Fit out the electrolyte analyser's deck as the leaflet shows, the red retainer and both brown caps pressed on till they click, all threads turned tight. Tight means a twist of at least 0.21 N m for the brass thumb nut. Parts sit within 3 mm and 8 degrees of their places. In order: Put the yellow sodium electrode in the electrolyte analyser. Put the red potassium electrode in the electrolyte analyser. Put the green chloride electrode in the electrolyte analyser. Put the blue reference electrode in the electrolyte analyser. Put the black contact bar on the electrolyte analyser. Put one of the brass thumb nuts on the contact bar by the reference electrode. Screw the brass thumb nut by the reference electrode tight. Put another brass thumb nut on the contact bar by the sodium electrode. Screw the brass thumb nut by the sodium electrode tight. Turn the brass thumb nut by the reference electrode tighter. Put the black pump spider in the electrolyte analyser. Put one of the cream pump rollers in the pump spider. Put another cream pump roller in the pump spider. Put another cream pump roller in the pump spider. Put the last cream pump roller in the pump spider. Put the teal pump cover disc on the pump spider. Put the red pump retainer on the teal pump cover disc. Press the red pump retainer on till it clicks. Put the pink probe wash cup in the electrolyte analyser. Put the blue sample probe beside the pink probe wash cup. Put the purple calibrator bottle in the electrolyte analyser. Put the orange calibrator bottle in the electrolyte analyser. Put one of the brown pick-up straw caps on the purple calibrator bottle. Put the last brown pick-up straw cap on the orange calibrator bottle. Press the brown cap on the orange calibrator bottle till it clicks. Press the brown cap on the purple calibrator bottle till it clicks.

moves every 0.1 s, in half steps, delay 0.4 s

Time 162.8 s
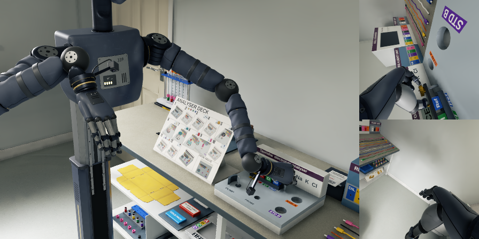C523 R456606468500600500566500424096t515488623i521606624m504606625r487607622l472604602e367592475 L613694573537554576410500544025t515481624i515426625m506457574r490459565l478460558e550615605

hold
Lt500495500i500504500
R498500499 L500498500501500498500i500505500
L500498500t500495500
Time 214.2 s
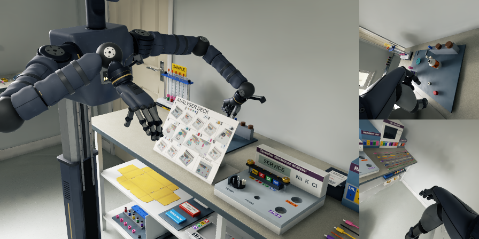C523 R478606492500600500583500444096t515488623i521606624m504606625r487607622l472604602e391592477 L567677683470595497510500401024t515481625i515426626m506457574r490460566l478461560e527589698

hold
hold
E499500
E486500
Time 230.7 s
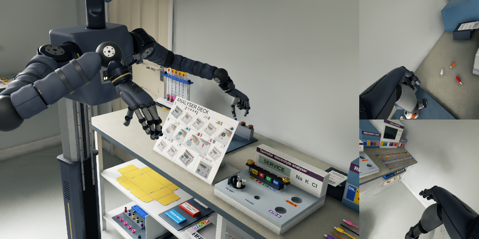C523 R478606493500600500583500444096t515488623i521606624m504606625r487607622l472604602e391592477 L580670685503600491403501477025t515481625i515426625m506456574r490460566l478460559e486612722

L472558619489492495500
L470558620491494496500
L467560613492494498500
L470564602492494498500
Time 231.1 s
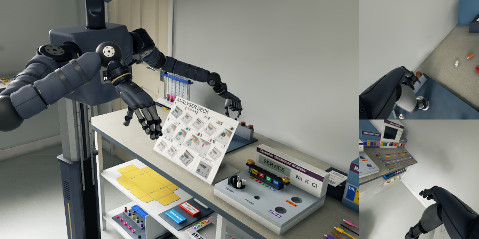C523 R478606493500600500583500444096t515488623i521606624m504606625r487607622l472604602e391592477 L575683711506598482404500471025t515481625i515426625m506456574r490460566l478460559e473614725

L473566582495496497500
L481560559497498497500
L487546536
L491532518
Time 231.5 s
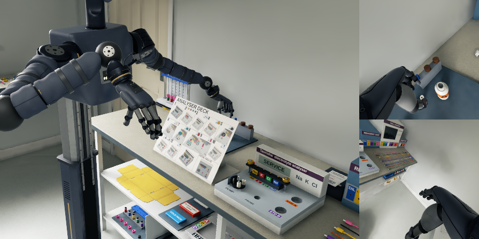C523 R478606493500600500583500444096t515488623i521606624m504606625r487607622l472604602e391592477 L569695735509596475406500466025t515481625i515426625m506456574r490460566l478460559e471615725

L496518507
L500508502500500500500
hold
hold
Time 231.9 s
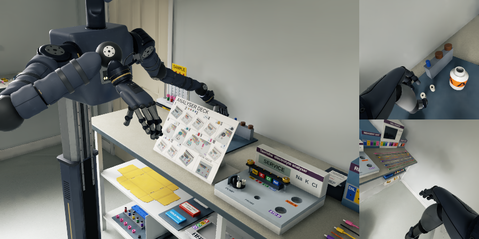C523 R478606493500600500583500444096t515488623i521606624m504606625r487607622l472604602e391592477 L565707746511595472406500465025t515481625i515426625m506456574r490460566l478460559e475627717

Lt500499500
L498508501t500495500i500504500
L498516501
L498522500t500495500i500504500
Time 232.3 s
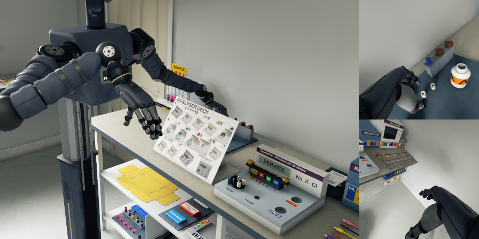C523 R478606493500600500583500444096t515488623i521606624m504606625r487607622l472604602e391592477 L565708747511595472406500465025t515481625i515426625m506456574r490460566l478460559e477628715

L500522500t500495500i500504500
L500518500t500496500i500504500
L500512500t500496500i500504500
Lt500495500i500504500
Li500504500
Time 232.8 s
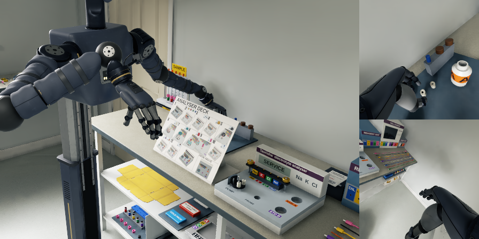C523 R478606493500600500583500444096t515488623i521606624m504606625r487607622l472604602e391592477 L565711747511595472406500465018t515476624i515429625m506456574r490460566l478460559e479630713

Lt500496500i500504500
Lt500495500i500504500
Li500504500
Lt499495500i500504500
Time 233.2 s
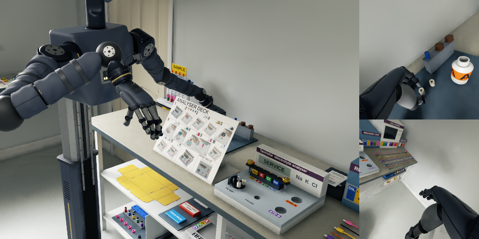C523 R478606493500600500583500444096t515488623i521606624m504606625r487607622l472604602e391592477 L565714747511595472406500465011t515471625i516434625m507456574r490460566l478460559e481631711

Lt500497499i500503499
Lt501493498i501506498m500500498r500500498l501500499
L500498500t502489496i502510496m500500497r500500497l501500497
L500486500t501489496i502510497m500500497
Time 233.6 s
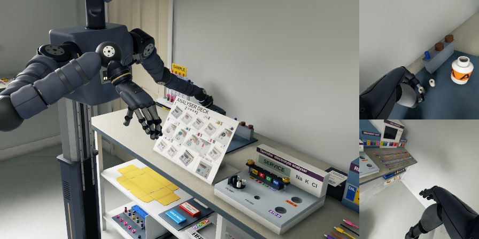C523 R478606493500600500583500444096t515488623i521606624m504606625r487607622l472604602e391592477 L565714747511596472406500465004t515466625i516438626m507456574r490460566l478460559e481631711

L500472498502498500500t501488496i502511497m500500497r500500497
L504454484m500500497r500500497l500500498
L511436466500498500500m500500497l500500498
L519422441498494500500m500500497r500500497l500500498
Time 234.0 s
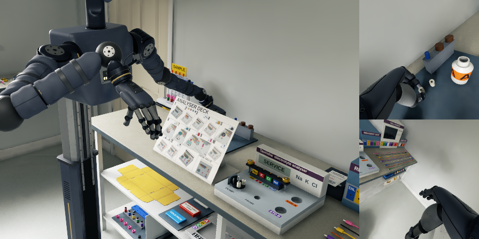C523 R478606493500600500583500444096t515488623i521606624m504606625r487607622l472604602e391592477 L565714747511596472406500465002t515465625i516439625m507456572r490460565l479460558e481631712

L523416419498492501500t502489497m500500497l500499498e467430547
L525416403498492500500m500500497r500499497l500499498e475446533
L526420397498490500500e482476514
L526430391498488500500t503489497m500500497r500499498l500499498e490508498
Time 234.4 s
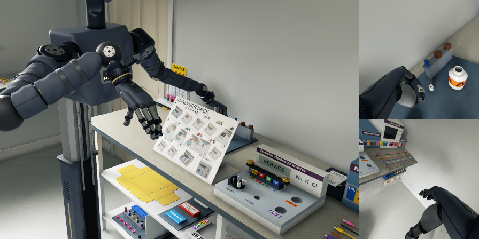C523 R478606493500600500583500444096t515488623i521606624m504606625r487607622l472604602e391592477 L566705744511596474407500464001t515464624i516439626m507456569r490460561l479460555e473625718

L525438387498486500500
L524442382500486500500
L520444379500486500500m500499499r499499499
L518444379500484500500
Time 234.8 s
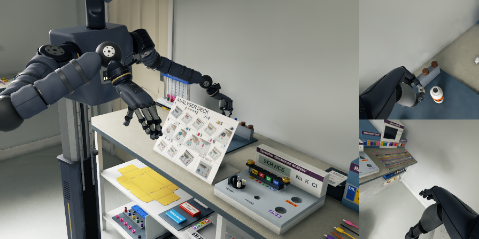C523 R478606493500600500583500444096t515488623i521606624m504606625r487607622l472604602e391592477 L571687725512596474409500459001t515464624i516439626m507456565r490459558l479459553e467614725

L514444380498484500500
L510444379498484500500e564510477
L506446380500484502500
L502444379500484502500
